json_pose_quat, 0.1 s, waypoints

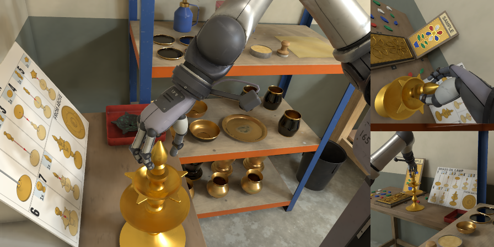R 528 43 248, -1 -1 -100, 87 49 -1, 35, tips 12 15 104, 20 63 105, 5 63 105, -9 33 54. Base. Camera 549 391 578, -12 -79 -60, -99 8 10
{"arm": {"position": [0.528, 0.043, 0.248], "rotation": [0.001, 0.505, 0.863, -0.007], "gripper": 0.035, "thumb": [0.012, 0.015, 0.104], "index": [0.020, 0.063, 0.105], "middle": [0.005, 0.063, 0.105], "ring": [-0.009, 0.033, 0.054]}, "base": [0.000, 0.000, 0.000]}

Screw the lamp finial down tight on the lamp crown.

{"arm": {"position": [0.530, 0.041, 0.249], "rotation": [0.003, 0.172, 0.985, -0.006], "thumb": [0.012, 0.016, 0.104], "index": [0.020, 0.062, 0.105], "ring": [-0.009, 0.033, 0.055]}, "base": [0.000, 0.001, -0.001]}
